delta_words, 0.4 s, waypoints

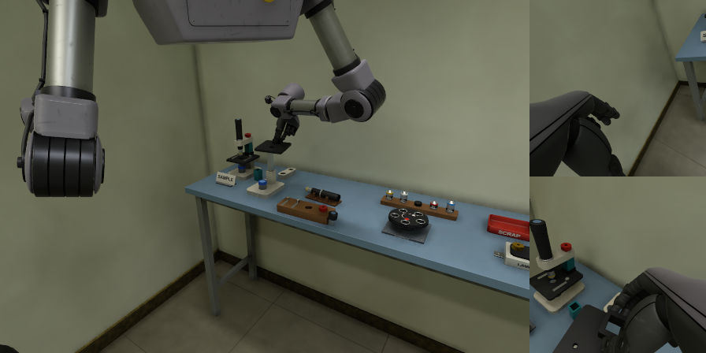R 38 339 1233, -38 92 7, 37 8 93, 28, tips 16 23 124, 22 66 125, 5 67 125, -12 43 56, -28 40 50. L -518 306 789, 1 100 1, 46 1 -89, 96, tips 15 12 123, 26 -105 124, 5 -106 125, -16 -106 122, -40 -102 103. Base. Camera 561, -2 37 93, 100 4 0

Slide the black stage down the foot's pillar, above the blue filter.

R left 31 up 3 away 35 cw 14 close 15t504529490i499484495m500488495r500500500l500500500 L right 0 tipaway 0
